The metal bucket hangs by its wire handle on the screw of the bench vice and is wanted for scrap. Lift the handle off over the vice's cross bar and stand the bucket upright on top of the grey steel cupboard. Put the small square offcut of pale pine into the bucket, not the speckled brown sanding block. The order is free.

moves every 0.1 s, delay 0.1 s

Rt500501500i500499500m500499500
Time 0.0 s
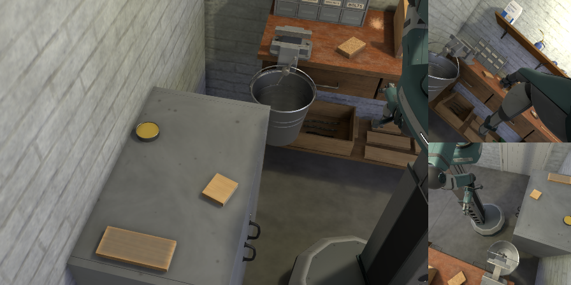C549 R637758515501588547511453588096t515488623i521606624m504606625e642662527

R498500504500500501500t500512501i500488501m500488500
R494500511499499503500t500512501i500486501
R488500522497499507500t500514501i500487500m500488500
R482500535496499511500t500512500i500489500m500488500
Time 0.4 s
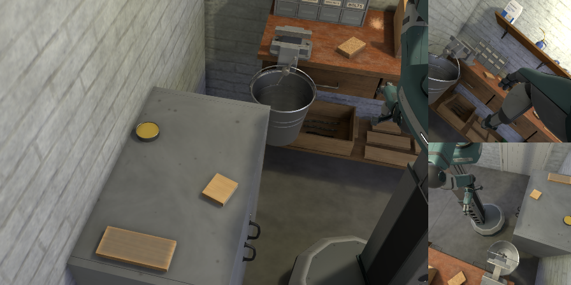C549 R635759518497589546511455588080t515499624i521593625m504595625e641660528

R478500543495500513500t500512500i500488500m500488500
R476500546494501514500t500512500i500488500m500488500
R475500547494502514500t500511500i500488500m500488500
R475500548494503514500t500510500i500490500m500488500
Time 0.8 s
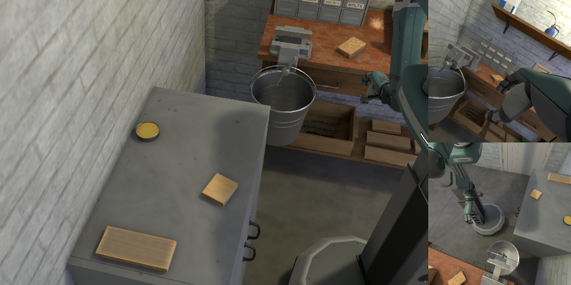C549 R625759536479590539520465591050t515514625i521578625m504580625e632645528

R475500548493504514500t500509500i500495500m500495500
R475500548493504513500t500503500i500497500m500495500
R475500547493505512500t500503500
R475500547493506512500t500505499i500495499m500497499
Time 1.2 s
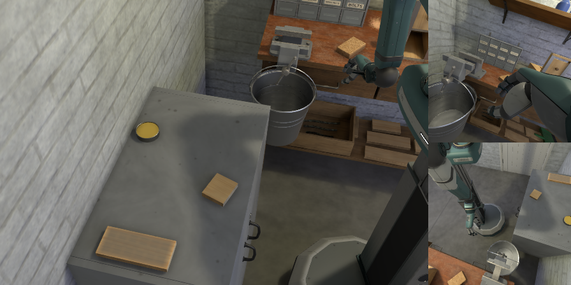C549 R613759557463587532531480593033t515523625i521570625m504571626e625634527

R474503546493506512500t500501500i500499500m500499500
R473507545493505511500i500501500
R473516538494503508500t500499500
R473525529496501505500
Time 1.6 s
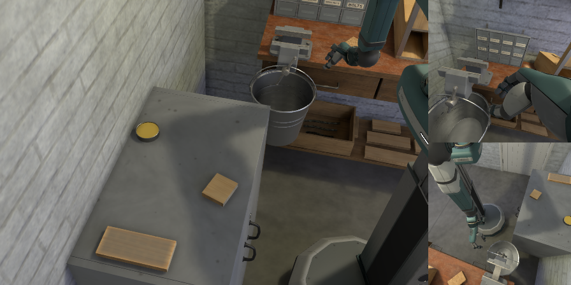C549 R600761577451583526541496591030t515524624i521569625m504569625e620633526

R478526519498499503500
R485520509
R493512503500499500500
hold
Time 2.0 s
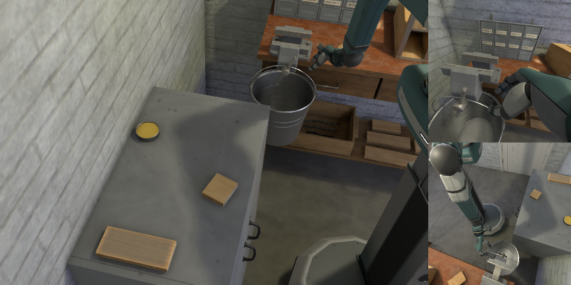C549 R592771584447582523540500592030t515524624i521570625m504569625e615643526

hold
R500501499
R498503500
R496507502500499500500
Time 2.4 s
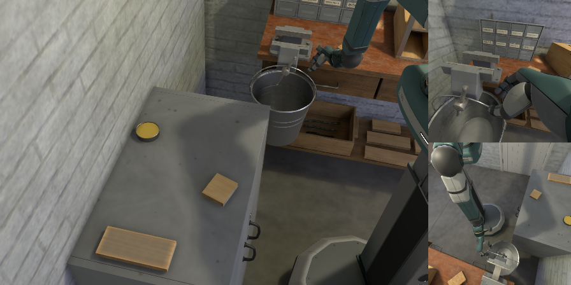C549 R591772584447582523540500592030t515524624i521570625m504569625e615645526

R491514503500498500500
R487520505500498500500t500505500i500496500m500495500
R486522506500498500500
R487521505500498500500i500495500m500494500
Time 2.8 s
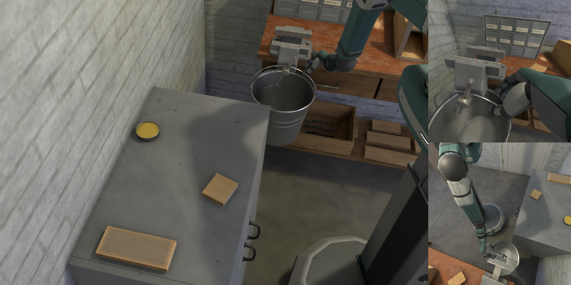C549 R587779586447582521538500593026t515527624i521568625m504567626e613651526

R490516504501498500500t500504500i500495500m500494500
R494510503i500495500m500494500
R498504501t500503500i500495500m500494500
Rt500504500i500495500m500494500
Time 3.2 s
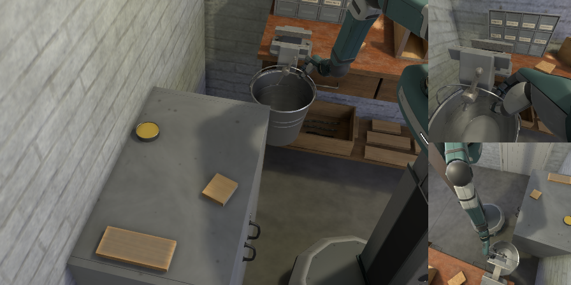C549 R583785588446582521535500594014t515531624i521562625m504559626e611660524

Rt500504500i500495500m500494500
R500500500t500504500i500495500m500494500
Rt500504500i500495500
Rt500504500i500494500
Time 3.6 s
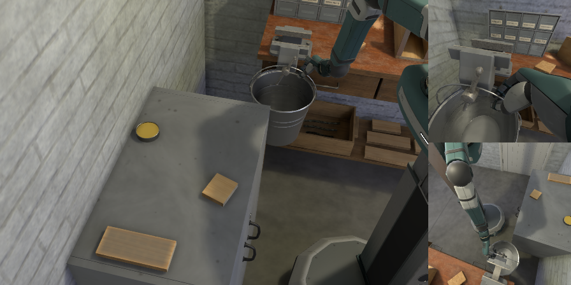C549 R583785588446582521535500594003t515536624i521555626m504552626e611660524

R500498499t500504500
R500496499t500504500
R500494499t500505500
R500494499t500509497i499493497m500497498
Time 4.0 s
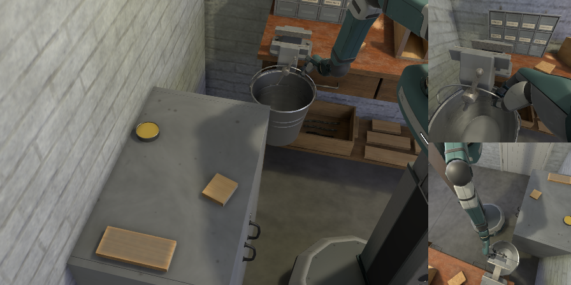C549 R583784587446582521535500594000t515540625i521552626m504551626e611659524

R499494499t502518492i499487494m500494496
R499493499t504532483i497475488m501487494
R500491499500500500500t505533481i497474487m501487494
R500491499t505531482i496474486
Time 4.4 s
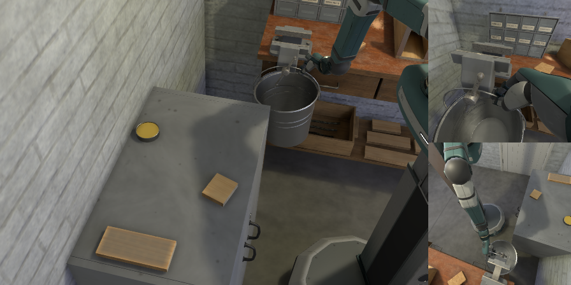C549 R583781587446582521535500594000t515545623i522550626m504546624e611656525

R500490499
R499488500
R500483500t505531483
R501477498
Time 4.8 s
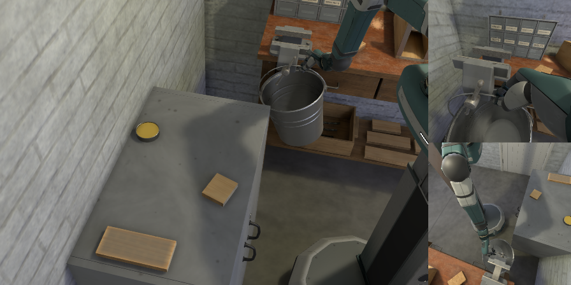C549 R583777587446582520535500594000t515545623i521549625m505544623e611652525

R501472498
R501470499
R501473498
R500477496
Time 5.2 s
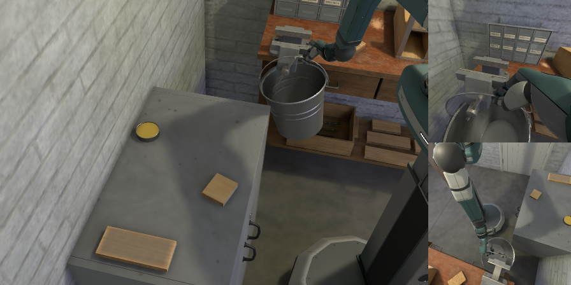C549 R584766587446582521536500593000t515545623i521549625m505544623e611642525

R499484493
R498491489500499500500
R497496488
R497498489500499500500
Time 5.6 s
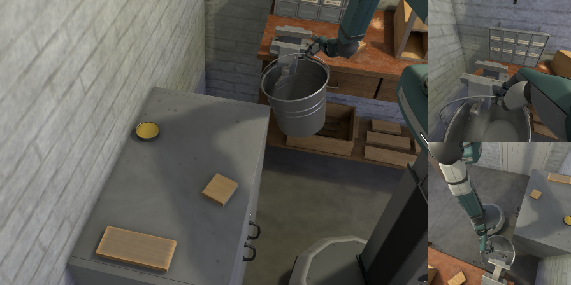C549 R584760583446582520535500594000t515545623i521548625m505545624e611634524

R497502490500499500500t505531482
R498507491500499500500
R499516489500499500500
R500522487m500491494
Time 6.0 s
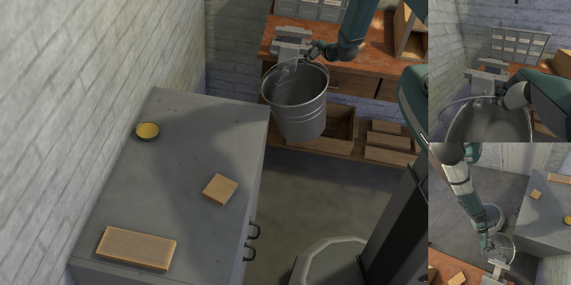C549 R583763579446582520534500594000t515545623i521548625m505545624e610635523

R506524488
R512522490500502500500
R518516490500503500500
R521508489500503500500m500490494
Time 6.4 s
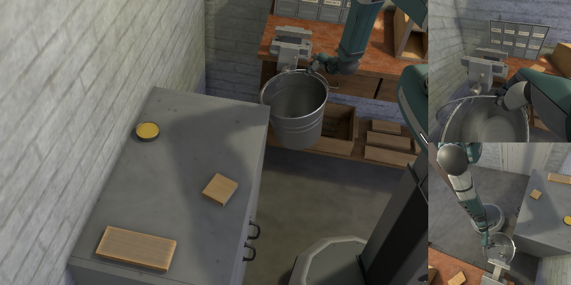C549 R586773574446582520535500594000t515545623i521548625m505545624e610644525

R525502487500504500500
R529499484500505500500
R530498483500505500500
R530499482500505500500
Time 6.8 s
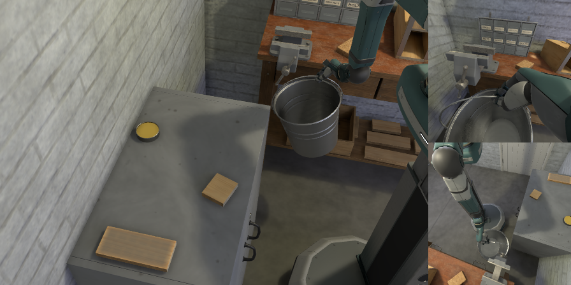C549 R597775569447582524541500591000t515546623i521548625m504545624e615646526

R527499483500505500500
R524499484499505500500
R520499486499504500500
R516499489500503500500
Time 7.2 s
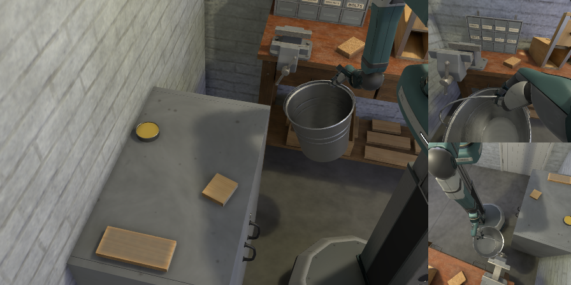C549 R608775562449582527548500588000t515546623i521548625m504545624e622646527

R512499491500502500500
R508499494500502500500
hold
hold
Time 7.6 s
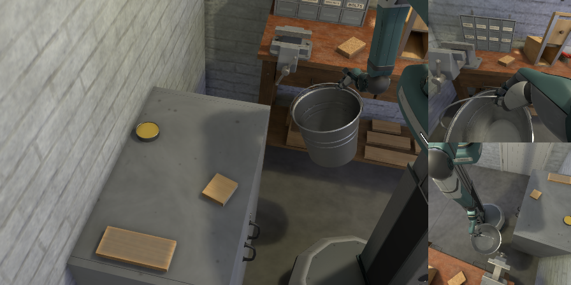C549 R612775558450582529551500586000t515546623i521548625m504545624e625646528

R500498500
hold
hold
R499494499m501490493
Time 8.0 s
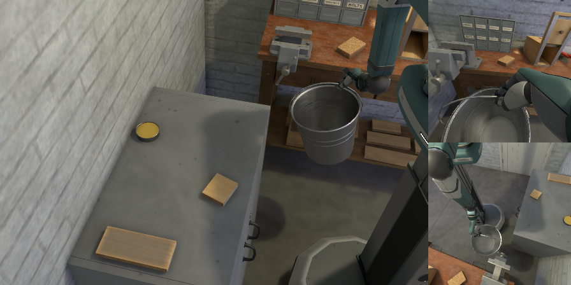C549 R612775558450582529551500586000t515546623i521548625m504545624e625646528

R498489498500499500500
R496483498
R495477497500498500500
R493472497500498500500
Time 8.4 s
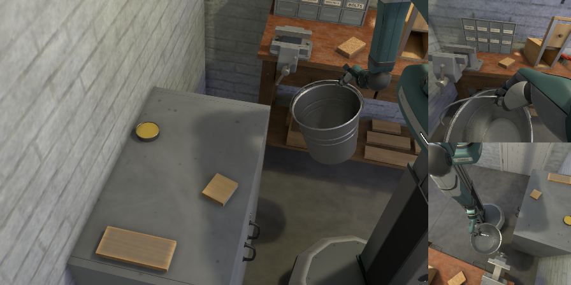C549 R611770558450582528550500587000t514546622i521548625m504545623e624642528

R491469496500498500500
R489463495500497500500
R487456494500496500500
R485452493500496500500
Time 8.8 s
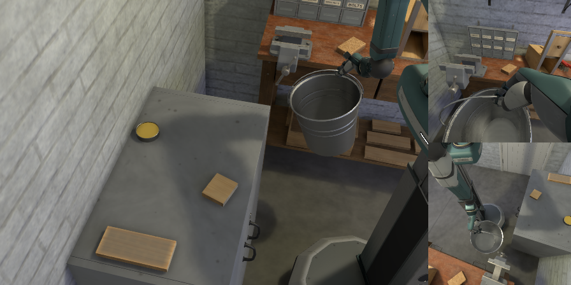C549 R607755556449582526546500589000t514546622i521548625m504545623e622629525

R483451492500496500500i497477487
R481451492500495500500
R480451491500495500500
R478452490500494500500t506530483
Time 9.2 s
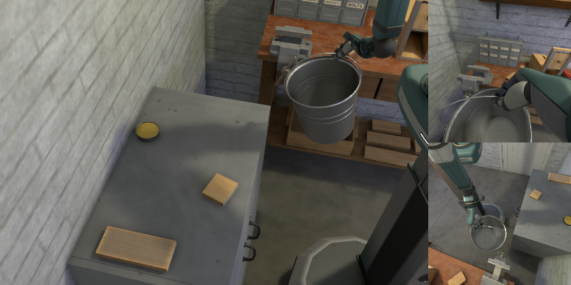C549 R600734553448582523540500592000t514546622i521547625m504545623e619607516

R476453490500494500500
R475454490500493500500
R473455488500493500500m501489493
R470457487500492501500
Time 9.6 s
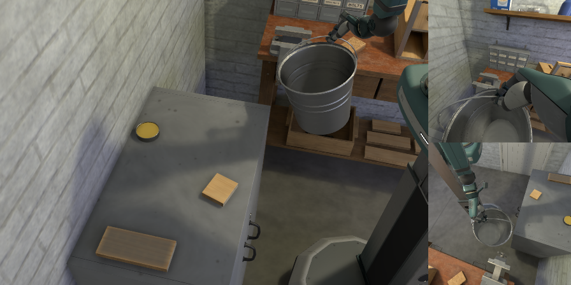C549 R590714548446582518531500595000t514546622i521547625m504545623e617588500

R467460486500491500500
R465463485500490500500
R463466484500490500500
R460471483500490501500i497478488
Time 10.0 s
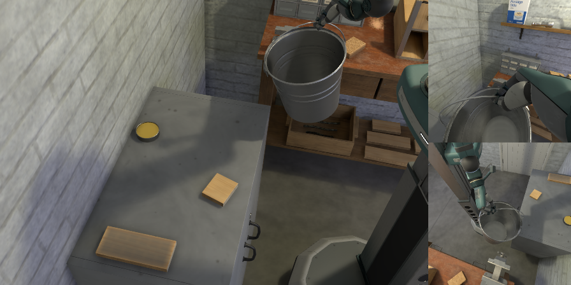C549 R576698542444582511518500598000t515546622i521547625m505545623e617575482

R458475482500489501500
R456479481500489500500
R454483480499488500500i497477487
R453488479499488500500
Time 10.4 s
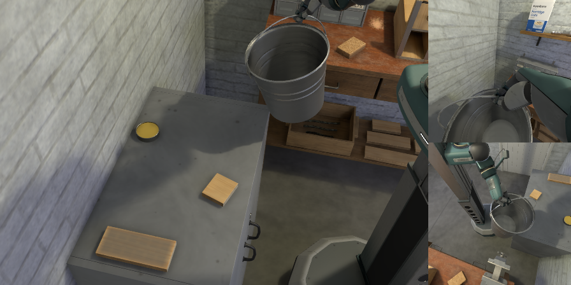C549 R558688535443582501502500600000t515546622i521548625m505545623e616570471

R452492479500488501500
R451496479500489501500
R451500479500489501500i497478488
R451505478500489500500
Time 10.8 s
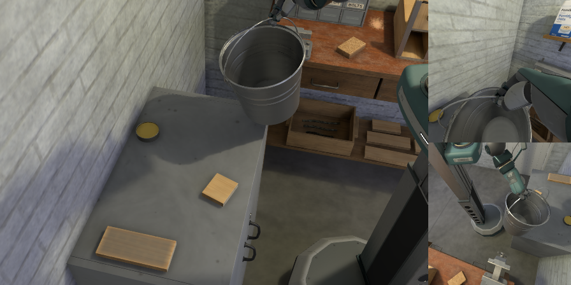C549 R538685526444582491485500599000t515546622i521547625m505545623e611571468

R452509478500490500500
R455512480500491501500
R458513481500492501500
R464511484500493501500
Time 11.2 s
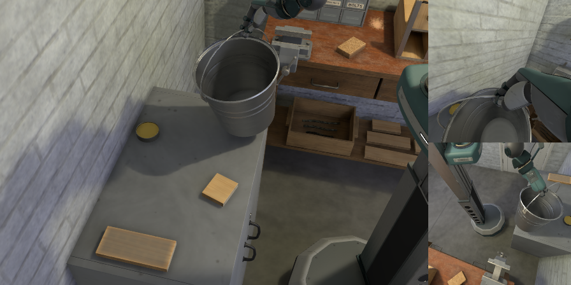C549 R518690517446582483471500596000t515546622i521548625m505545623e600575469

R471509487500495500500
R477510489500496500500
R480511491500497501500
R488509496500498501500
